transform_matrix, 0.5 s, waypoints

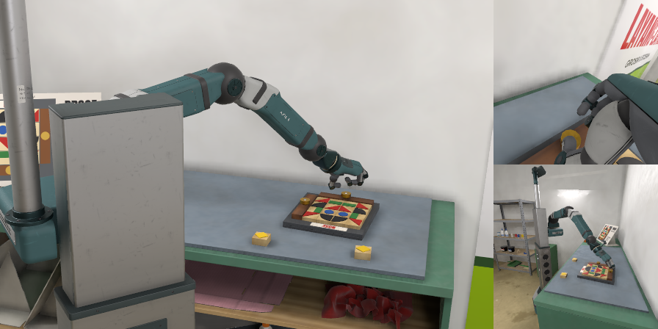R 179 -785 76, 38 -28 -88, -37 -92 13, 22, tips 16 22 107, 17 72 107, 6 44 74. Base. Camera -1351 439 821, 82 -47 -33, -50 -87 2
matrix: 0.847 -0.366 0.384 0.179 -0.273 -0.921 -0.276 -0.785 0.455 0.129 -0.881 0.076; gripper: 0.022; thumb: 0.016 0.022 0.107; index: 0.017 0.072 0.107; middle: 0.006 0.044 0.074
base: 0.000 0.000 0.000

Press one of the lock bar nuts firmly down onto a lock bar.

matrix: 0.997 0.041 0.064 0.176 0.044 -0.998 -0.043 -0.782 0.062 0.046 -0.997 0.067; index: 0.016 0.072 0.107; middle: 0.006 0.044 0.075
